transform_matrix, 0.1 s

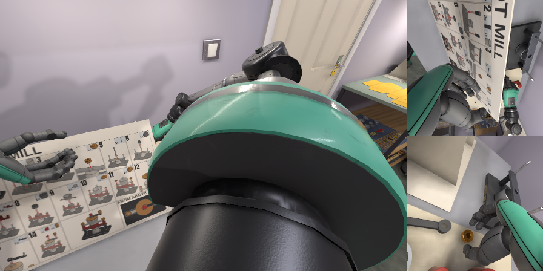R 338 -565 50, 0 0 -100, 83 55 0, 36, tips 15 21 124, 24 72 125, 6 72 125, -10 40 66, -22 39 60. L 419 -286 283, -27 -95 -17, 1 -18 98, 30, tips 15 -24 124, 21 -69 126, 4 -69 125, -12 -70 122, -28 -72 109. Base. Head -73 38. Camera 44 -83 565, 20 -76 -62, -96 -29 4
right matrix: -0.552 0.834 -0.004 0.338 0.834 0.552 0.000 -0.565 0.002 -0.003 -1.000 0.050; gripper: 0.036; thumb: 0.015 0.021 0.124; index: 0.024 0.072 0.125; middle: 0.006 0.072 0.125; ring: -0.010 0.040 0.066; little: -0.022 0.039 0.060
left matrix: 0.962 0.012 -0.274 0.419 -0.267 -0.182 -0.946 -0.286 -0.062 0.983 -0.172 0.283; gripper: 0.030; thumb: 0.015 -0.024 0.124; index: 0.021 -0.069 0.126; middle: 0.004 -0.069 0.125; ring: -0.012 -0.070 0.122; little: -0.028 -0.072 0.109
base: 0.000 0.000 0.000
head: -1.279 0.660

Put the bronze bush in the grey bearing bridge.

right matrix: -0.551 0.834 -0.004 0.341 0.834 0.551 -0.001 -0.564 0.002 -0.004 -1.000 0.046; ring: -0.010 0.041 0.066; little: -0.021 0.039 0.060
left matrix: 0.962 0.012 -0.274 0.419 -0.267 -0.183 -0.946 -0.286 -0.062 0.983 -0.172 0.283; index: 0.021 -0.068 0.125; little: -0.027 -0.072 0.109
